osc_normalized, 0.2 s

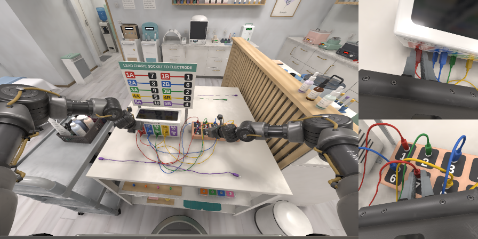R 653 -195 73, 68 32 -66, 43 -90 0, 12. L 635 263 101, 47 -4 -88, -9 -100 0, 12. Base. Head 0 45. Camera 127 0 691, 71 0 -71, 0 -100 0

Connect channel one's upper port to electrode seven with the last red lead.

[0.000, 0.001, -0.033, 0.000, 0.000, 0.000, 1.00, 0.031, -0.006, 0.000, 0.000, 0.000, 0.000, 1.00, 0.000, 0.000, 0.000, 0.000, 0.000]
